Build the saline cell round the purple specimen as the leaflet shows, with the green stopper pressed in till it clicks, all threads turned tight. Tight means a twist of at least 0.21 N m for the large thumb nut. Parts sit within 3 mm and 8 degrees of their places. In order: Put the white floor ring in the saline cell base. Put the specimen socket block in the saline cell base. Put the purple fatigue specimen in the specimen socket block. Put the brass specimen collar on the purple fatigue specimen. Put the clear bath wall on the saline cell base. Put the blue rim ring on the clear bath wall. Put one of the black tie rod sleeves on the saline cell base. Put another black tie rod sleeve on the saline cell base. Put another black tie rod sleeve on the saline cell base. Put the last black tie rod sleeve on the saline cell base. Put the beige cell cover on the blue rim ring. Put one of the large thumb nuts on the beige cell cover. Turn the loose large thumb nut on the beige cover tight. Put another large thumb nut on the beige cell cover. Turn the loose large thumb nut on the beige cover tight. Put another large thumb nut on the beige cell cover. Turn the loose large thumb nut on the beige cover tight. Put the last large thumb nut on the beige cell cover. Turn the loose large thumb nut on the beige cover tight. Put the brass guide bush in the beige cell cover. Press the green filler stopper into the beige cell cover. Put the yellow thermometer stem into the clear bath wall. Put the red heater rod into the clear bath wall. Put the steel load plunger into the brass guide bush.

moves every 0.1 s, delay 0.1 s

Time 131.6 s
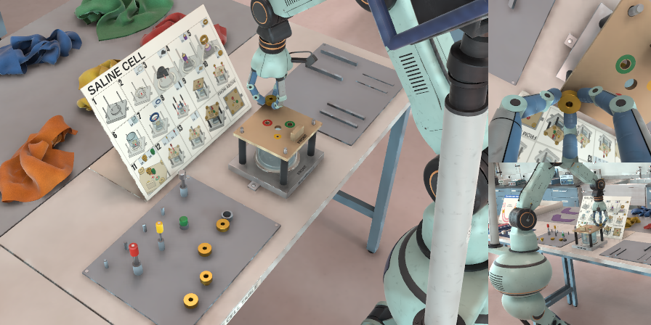C545 R514745551500600500426500432024t500480646i517510646m483511647e557633493

R500500500500559501500
R500500500500559500500
R500500500500559500500
R500500500500559500500
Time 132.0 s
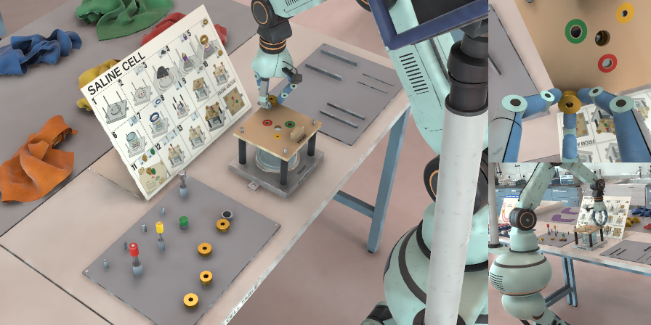C545 R514745551500600500401500514024t500480646i517510646m483510647e557633493

R500500500500559501500
R500500500500559501500
R500500500500559500500
R500500500500559500500
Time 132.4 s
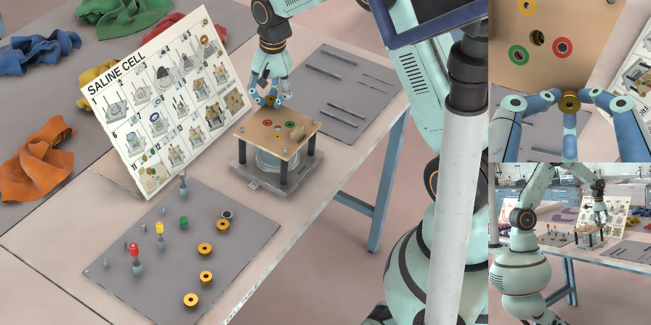C545 R514745551500600500449500586024t500480646i517510646m483510647e557633493

R500500499500559500500
R500500499500559501500
R500500500500559501500
R500500500500559500500
